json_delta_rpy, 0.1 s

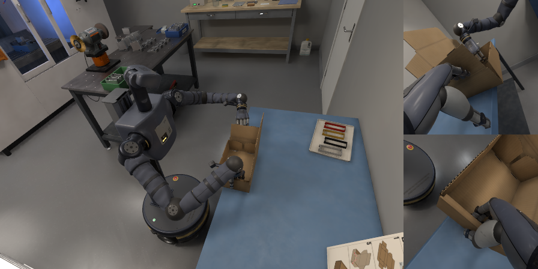R 520 -122 848, 1 -33 -94, -11 94 -33, 5, tips 17 42 123, 20 62 125, 5 61 124, -12 58 121, -28 60 110. L 478 236 891, 12 -53 -84, -19 82 -54, 96, tips 21 8 124, 21 -106 124, 4 -109 125, -13 -113 119, -29 -106 101. Base. Camera 691 -714 1783, -33 66 -67, 93 34 -12

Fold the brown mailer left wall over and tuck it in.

{"right": {"grip": 0.00, "thumb": {"thumb_x": -0.4, "thumb_y": 1.9, "thumb_z": -0.9}, "middle": {"middle_x": 0.4, "middle_y": 1.6, "middle_z": 0.4}}, "left": {"thumb": {"thumb_x": -4.5, "thumb_y": -0.9, "thumb_z": -0.4}, "middle": {"middle_x": 0.0, "middle_y": -1.2, "middle_z": -0.4}, "little": {"little_x": -0.4, "little_y": -0.9, "little_z": -0.8}}}
